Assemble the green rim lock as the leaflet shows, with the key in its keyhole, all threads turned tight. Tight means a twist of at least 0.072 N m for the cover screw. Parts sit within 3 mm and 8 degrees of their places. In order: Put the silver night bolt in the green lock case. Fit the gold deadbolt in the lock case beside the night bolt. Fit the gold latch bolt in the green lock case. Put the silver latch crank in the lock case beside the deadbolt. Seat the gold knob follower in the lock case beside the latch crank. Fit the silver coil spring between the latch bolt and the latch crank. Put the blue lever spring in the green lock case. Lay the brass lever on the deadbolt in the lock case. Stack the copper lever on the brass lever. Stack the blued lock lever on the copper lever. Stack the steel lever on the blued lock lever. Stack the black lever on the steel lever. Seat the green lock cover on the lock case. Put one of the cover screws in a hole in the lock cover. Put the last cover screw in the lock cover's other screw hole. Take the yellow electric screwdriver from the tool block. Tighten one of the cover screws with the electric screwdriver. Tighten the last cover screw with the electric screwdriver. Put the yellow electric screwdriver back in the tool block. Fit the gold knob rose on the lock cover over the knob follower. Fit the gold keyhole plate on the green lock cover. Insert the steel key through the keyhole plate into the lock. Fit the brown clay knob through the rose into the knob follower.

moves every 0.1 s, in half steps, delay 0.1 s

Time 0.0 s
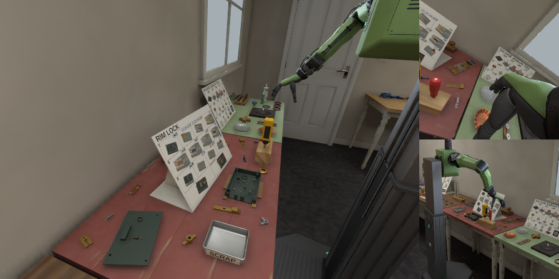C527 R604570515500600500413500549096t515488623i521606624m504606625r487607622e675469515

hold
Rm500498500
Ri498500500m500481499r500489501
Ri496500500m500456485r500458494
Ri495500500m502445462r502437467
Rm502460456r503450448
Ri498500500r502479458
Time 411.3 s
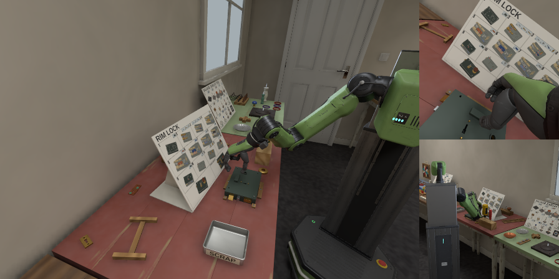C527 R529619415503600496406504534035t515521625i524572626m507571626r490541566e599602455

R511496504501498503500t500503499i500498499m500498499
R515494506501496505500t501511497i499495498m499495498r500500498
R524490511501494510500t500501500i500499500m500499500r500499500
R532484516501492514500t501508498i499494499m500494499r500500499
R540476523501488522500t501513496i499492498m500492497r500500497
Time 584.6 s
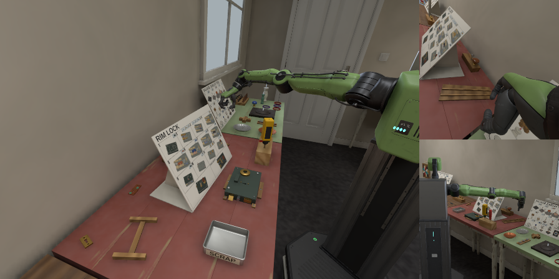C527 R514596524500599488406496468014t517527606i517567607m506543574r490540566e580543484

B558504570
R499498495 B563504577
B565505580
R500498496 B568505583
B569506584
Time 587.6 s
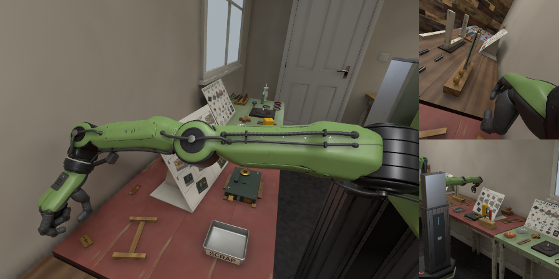C527 R418608330507599491448496415014t517527606i517567607m506543574r490540566e495555342

R500522500e499534497
hold
hold
hold
hold
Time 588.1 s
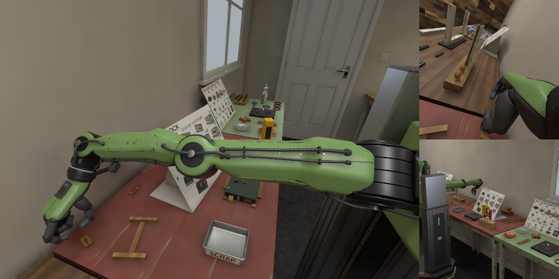C527 R418612330507599491448496415014t517527606i517567607m506543574r490540566e494559341

hold
R498508508506502501500
R495516518512504502500
R488528530518506505500
R484538539523508508500
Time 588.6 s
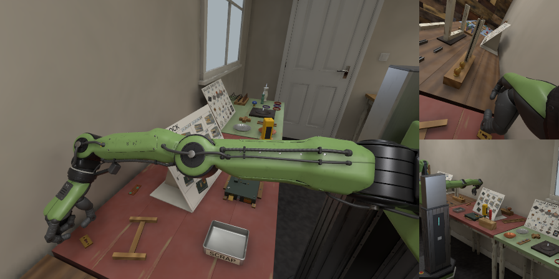C527 R417616335504600500445502416014t517527606i517567607m506543574r490540566e495560342

R481546545524510511500
R481548545521512512500
R484544532512512511500
R489536519503508511500
R494520506499504506500
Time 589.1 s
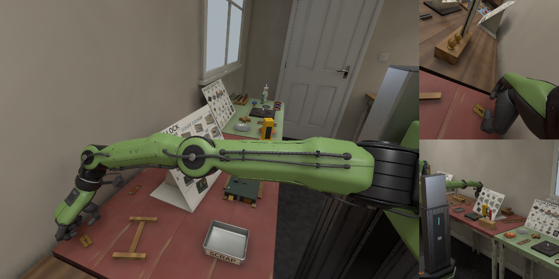C527 R412627343496599511438506422014t517527606i517567607m506543574r490540566e496561345

hold
hold
hold
R500514500496502502500
R500528500494502506500
R500542500495502509500
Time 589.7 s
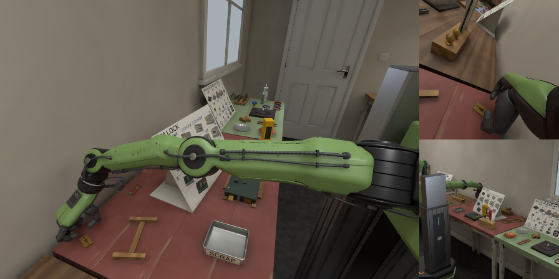C527 R412629343495599510437504423014t517527606i517567607m506543574r490540566e496563346

R499546497499502511500
R501540498500502507500
R501528498503502506500
R500516500
R500510500
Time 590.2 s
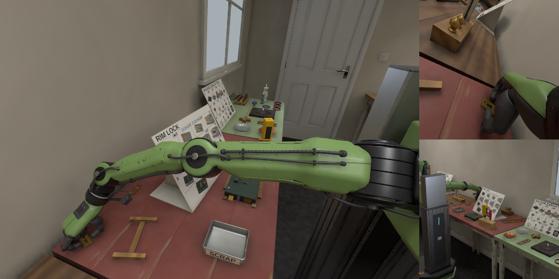C527 R412638343488599510435500424014t517527606i517567607m506543574r490540566e497564349

R500506500
Ri500501501
hold
Rt500499500
hold
Ri499502502
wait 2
R500502500502500501500t500505500i500496501
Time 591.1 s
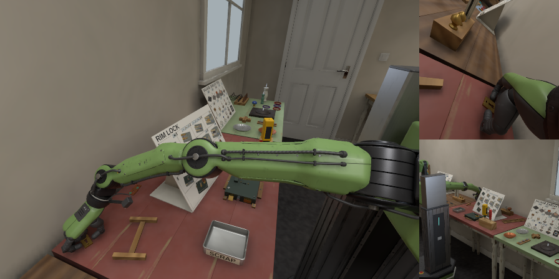C527 R412639343488599509436499424014t517526606i517567607m506543574r490540566e497565349

hold
Ri500496501
Rt501502500i501495500
Rt500499500i500499500r500500499
Rt501501499i501497499m500500498r500500498
R502502501t500503499i500496499m500500497r500500497
R502498501499500497500m500500497r500500497
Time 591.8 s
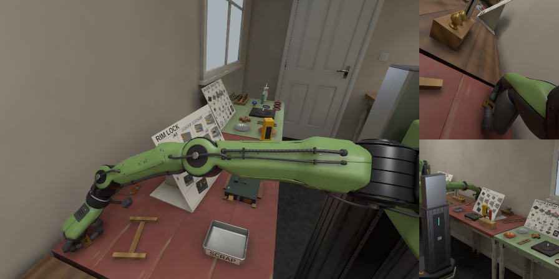C527 R412639343487599510436500424008t517530606i518563607m506543573r490540565e497565349

R502490501t500504499m500500497
R499482502499500495500t501505498i501494498m500500497r500501498
R500476500499500495500t500506497i501493497r500501498
R500472500499500495500t500507497m500500497r500501497
R501476498t500506497i501494497m500500497
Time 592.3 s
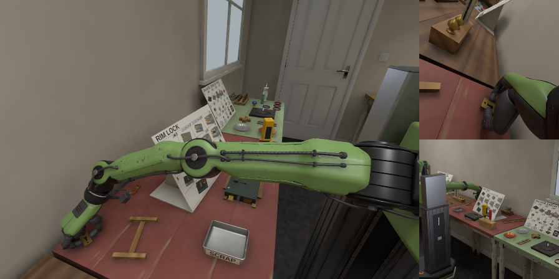C527 R412634343492599509436501423008t517530607i518562608m507543568r490541561e497564348

R500486500m500500497r500501497
Rm500500497
Rr500501497
hold
R501498498m500501499
R501494498498498499500
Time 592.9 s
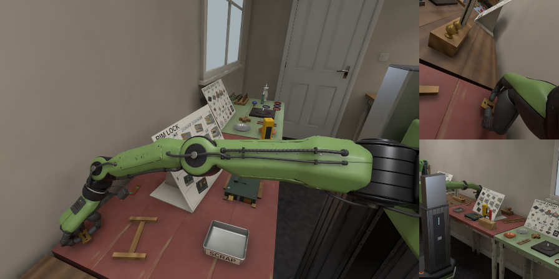C527 R412633343492599509436501424008t517530607i518562608m507543564r490543556e497563347

R501490498
R501486498499498497500
R501480494498496496500
R503468490494496494500
R502454473488496493500
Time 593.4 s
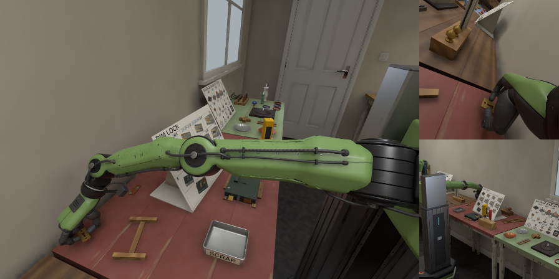C527 R412628342494600506438501422008t517530607i518562608m507544564r490543556e496562346

R499438449480496491500
R494440423474500492500e492488474
R486460407472508496500i501493497m500501499
R479480396470514499500i501494497
R477502395472520500500i501493497
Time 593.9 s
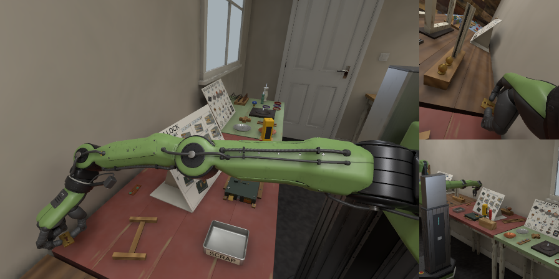C527 R411617324499599488436490424009t517530607i518562608m507545563r490543556e494559341

R474508393473522503500t500507497
R478512390475524504500t500508496i501491496
R484510392476524505500t500510495i502490495
R492508394476524505500t501511495i502489494
R496506406478522506500t501512494i502488493
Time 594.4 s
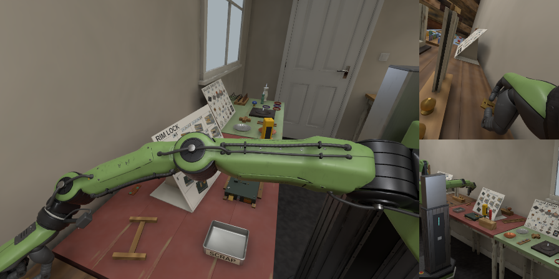C527 R406619296492594467423474442009t517530607i518562608m507545563r490543556e494558339

R502502425482520503500i502488494
R505500452489512503500
R503498479495506501500t501510495i502490495
Rt500507497i501493497r500501499
Rt500505497i501494497
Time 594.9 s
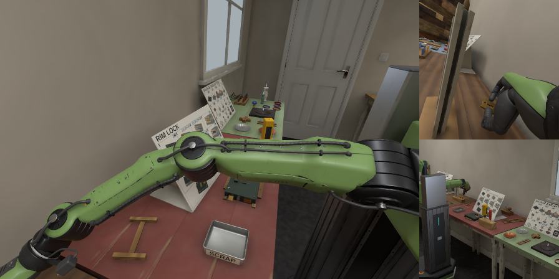C527 R406619282486590458417466455009t517530607i518562608m507545563r490543556e494558339

hold
hold
R501492498e500492500
R500482500e500482500
R502472501e500472500
R502466501e500466500
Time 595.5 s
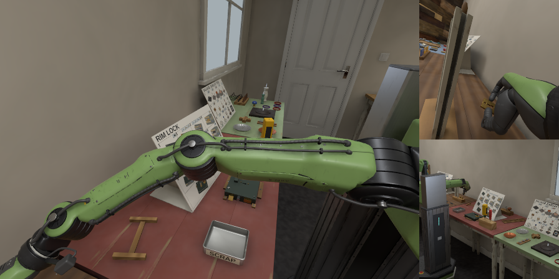C527 R405617282486590458417466455009t517530607i518562608m507545563r490544555e494555339

R503458499e500460500
R503450499e499452497
R502442501e499446497
R502442501e499448497
R502446501e499450497
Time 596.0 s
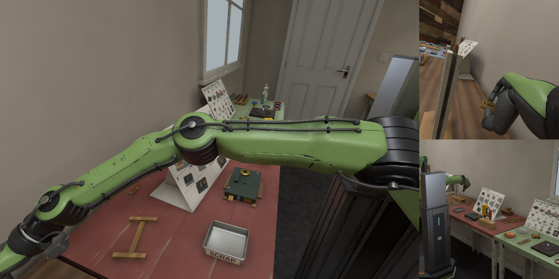C527 R405605282487590458418466454009t517530607i518562608m507545563r490544555e494543339

R503450499e500452500
R503450502e500452500
R504450500e500452500
R503450502e500452500
R504450500e500452500
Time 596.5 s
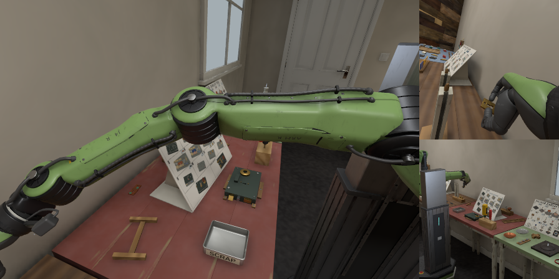C527 R405592282487590458418467454009t517530607i518562608m507545563r490544555e494530339

R503450502e500452500
R504450500e500452500
R503450502e500452500
R503450499e500452500
R503450499e500452500
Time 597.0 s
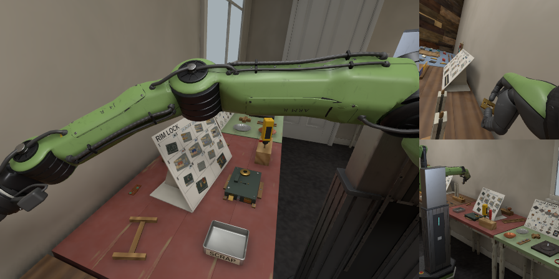C527 R405580282487590458418467454009t517530607i518562608m507545563r490544555e494518339

R503446499e499450497
R503448502e500452500
R503452502e500454500
R503452502e500454500
R503450499e500452500
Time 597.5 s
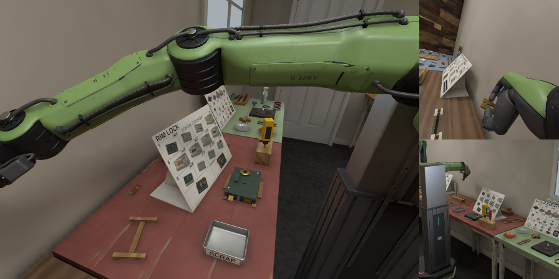C527 R405567282487590458418466454009t517530607i518562608m507545563r490544555e494505339

R503448499e499450497
R504448500e500452500
R503450502e500452500
R503450502e500452500
R503454502e500454500
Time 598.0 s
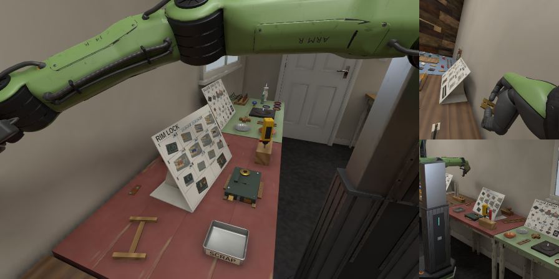C527 R405555282487590458418466454009t517530607i518562608m507545563r490544555e494493339

R503462499e501458503
R503472499e501468503
R503480499e500480500
R500490500
R500496500
